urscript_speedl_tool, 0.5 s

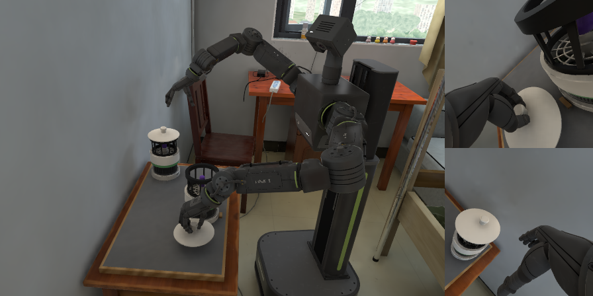R -156 459 1248, 0 100 0, -99 0 -10, 81, tips 13 -10 103, 18 89 104, 3 90 105, -11 90 102, -24 88 86. L -65 654 743, 0 100 0, 100 0 -7, 12, tips 13 -23 104, 17 -48 105, 3 -48 105, -10 -42 102, -23 -44 92. Base. Camera 742, 2 46 89, 100 -3 0

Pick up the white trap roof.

speedl(in_tool([0.000, 0.000, 0.000, 0.00, 0.00, 0.00]), a=5) # right
rq_move(0) # right
set_thumb([0.000, 0.000, 0.000]) # right
set_index([0.000, 0.000, 0.000]) # right
set_middle([0.000, 0.000, 0.000]) # right
set_ring([0.000, 0.000, 0.000]) # right
set_little([0.000, 0.000, 0.000]) # right
speedl(in_tool([0.009, -0.001, -0.208, 0.02, 0.01, 0.00]), a=5) # left
rq_move(255) # left
set_thumb([0.000, -0.008, -0.004]) # left
set_index([0.000, 0.002, -0.001]) # left
set_middle([0.001, 0.002, -0.001]) # left
set_ring([0.000, 0.000, 0.000]) # left
set_little([0.000, 0.000, 0.000]) # left
set_base([0.000, 0.000, 0.000])
